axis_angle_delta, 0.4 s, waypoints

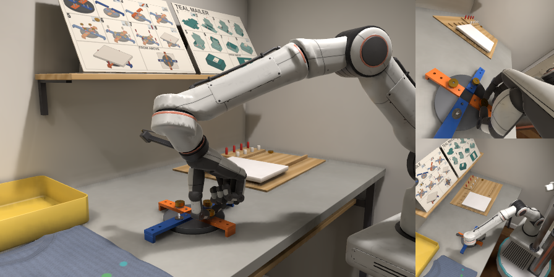R 366 462 27, 0 0 -100, 22 -97 0, 8, tips 22 44 155, 27 85 156, 9 63 98, -14 59 88, -30 58 80. Base. Camera -263 913 358, 81 -56 -18, -57 -82 0

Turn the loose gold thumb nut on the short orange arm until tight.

position: 0.1 0.0 0.0; gripper: 1.5; thumb: 0.4 -0.5 0.0; index: -0.3 0.5 0.0; middle: 0.0 0.0 -0.1; ring: 0.0 0.0 0.0; little: 0.0 0.0 0.0
base: 0.0 0.0 0.0
